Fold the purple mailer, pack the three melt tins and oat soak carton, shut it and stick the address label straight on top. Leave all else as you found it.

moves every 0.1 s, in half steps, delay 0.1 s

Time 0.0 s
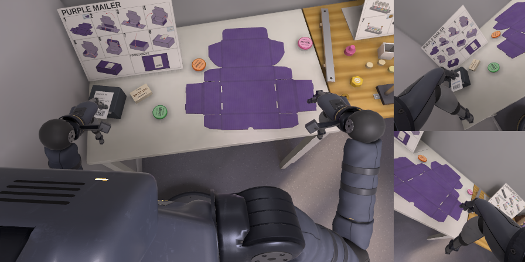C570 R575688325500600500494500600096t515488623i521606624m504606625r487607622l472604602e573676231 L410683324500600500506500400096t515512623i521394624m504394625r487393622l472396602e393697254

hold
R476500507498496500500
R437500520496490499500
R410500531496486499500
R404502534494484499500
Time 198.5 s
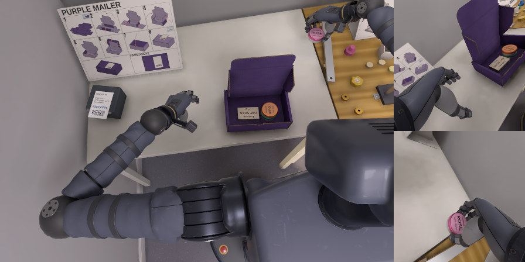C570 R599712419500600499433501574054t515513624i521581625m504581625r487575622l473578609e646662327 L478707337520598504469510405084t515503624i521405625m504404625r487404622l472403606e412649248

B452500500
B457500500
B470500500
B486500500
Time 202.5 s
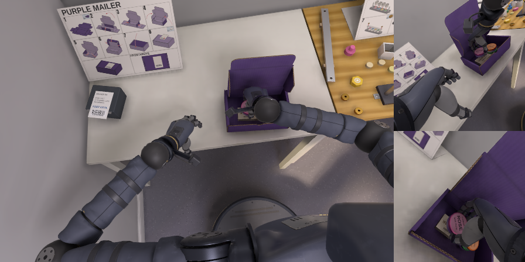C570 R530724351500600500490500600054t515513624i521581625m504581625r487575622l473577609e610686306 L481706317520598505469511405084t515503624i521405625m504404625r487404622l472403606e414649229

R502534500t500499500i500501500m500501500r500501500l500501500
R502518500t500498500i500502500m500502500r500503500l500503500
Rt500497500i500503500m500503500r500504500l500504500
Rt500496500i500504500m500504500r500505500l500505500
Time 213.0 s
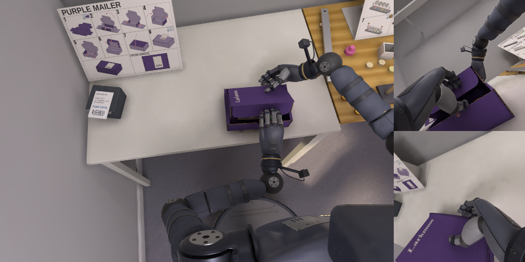C570 R546715370420546461493557582062t515508625i521586625m504586625r488587621l473588609e632685302 L549712335506551586497586449041t515482624i521424626m505429625r487424622l472422609e467705257

Rr500499501l499498501 Lm499497500
R500504500500498500500 L496506507496500501500m500498500
R498504498504498501500l498499501 L497510505489504502500m500498501
R498506498508496502500t499500499r500499500 L495516505481510502500
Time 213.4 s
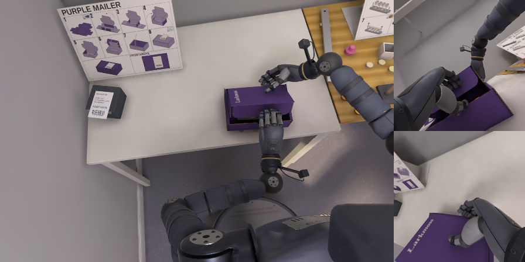C570 R546715370421546460492557582063t515508625i521586625m504586625r488586622l473588609e632685302 L549712335506553585496585448041t515482624i521426625m504426624r487424621l472422609e467705257

R498506498512496502500 L495520503479514502500m500498501
R496508499512496502500l498500500 L495520503479514502500m500498501
R496508497512496502500l499500500 L495518503481514502500e471482515
R499508496510498502500 L493516503483514503500
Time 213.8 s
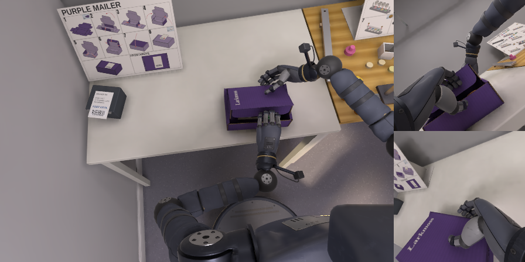C570 R546716370421549462489549587063t517508624i521586625m504586625r488586622l471588610e632686300 L548717334514564575488577437041t515482624i521426625m504426625r487425621l472422609e461702258

R499510494510498500500t497500500l500501499 L494516501483514503500i500499501m500498501
R499510494510498500500l500501499 L494516501483514503500r500498501
R497510493508498502500t495499501r499499499l500500499 L496514501487514504500m500497501
R497512493508498502500l501499500 L496514501491512502500
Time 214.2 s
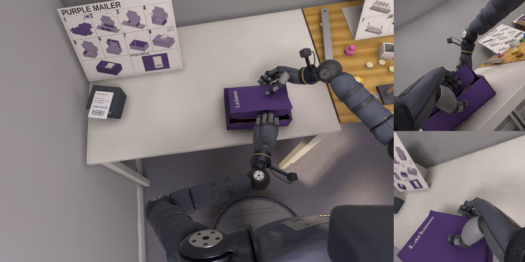C570 R546717369421551465487542590061t517509624i521586625m504586625r488587622l472589609e634688298 L548720332519571568480570432042t515482624i521425626m504425626r488426622l472422609e455699259

R497514493508498502500t494498500 L498512502491510502500r500497501
R499516494508498502500 L498508500493508503500
R499514494506498499500t493497500r499498501 L498502487496506501500r500495501
R497514493504498499500 L501498476
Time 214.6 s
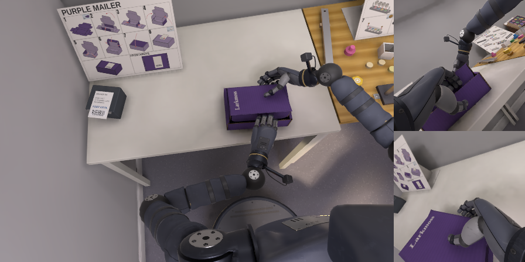C570 R545717369421551467486537592062t518509624i521586625m504586625r487586621l473588609e634689297 L547722330522573564476568431042t515482624i521425626m504425626r488427622l472422609e453697259

R497512495504498501500t491497500 L501496465r500494500
R499510496506500501500 L502496462m500501499r500498500e494500489
R501512494510500502500t497501499i500498500m500499500r501500500 L501496476m500502499r500501499e495498495
R501518494512498500500t500507500i500496500m500498500r501499500 Lr500502499
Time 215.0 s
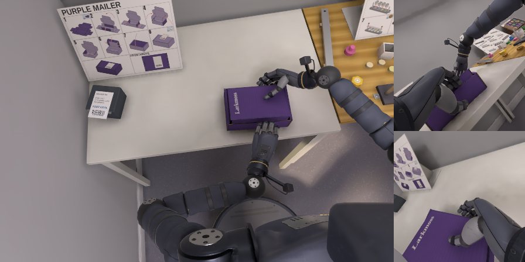C570 R545719368421552468485534593064t515507625i521586625m504586625r487585622l473588609e634690296 L547721323523574564475567430043t515482624i521425626m504424626r488422622l472422609e452698256

R501520496t501513499i500493500m500496500
R500520498504500501500 Lr500501500
R500520498t499509500i500496500m500496500l500499500
R500522498t498505500i500496500m500495500
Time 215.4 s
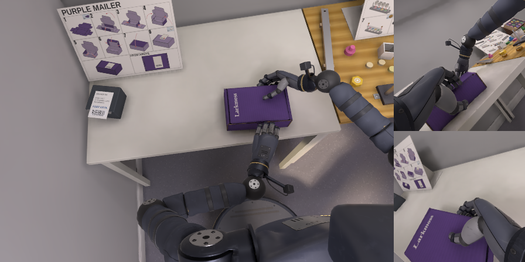C570 R545721368421554470484528594052t518515624i521580625m504583625r488585622l473588609e635691294 L547721323523574563475567430042t515482624i521425626m504425625r488424621l472422609e451697255

R500522498500500502500t497503500
Rt497502500i500498500l500499500 L502502502
Rt496501500
Ri499500500
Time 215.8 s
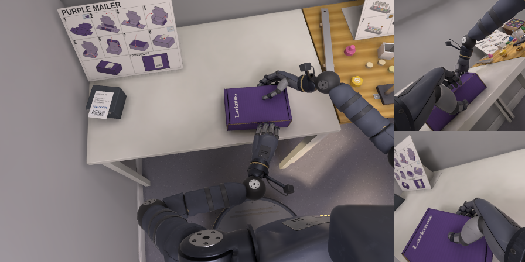C570 R545722368422555471484527595051t520514625i522578626m505581626r488585622l473586609e635691294 L548721323523574563475567430042t515482624i521425626m504425625r488424621l472422609e451697256

R499514496t496502499l500499500 L492498500t500496500i500505500m500504500r500504500l500505500
R502498500t496509498i499496499m499496499r500499500 L459494500504496499500m500505500r500505500
R509484506498498500500t496518497i500491499m499494499r500498500l500499500 L421488498509492498500t500496500
R517472507503490496500t498527494i500486498m500491498r500496500l500498500e515480515 L403484497511490496500t500497500i500503499m500501500e432458462
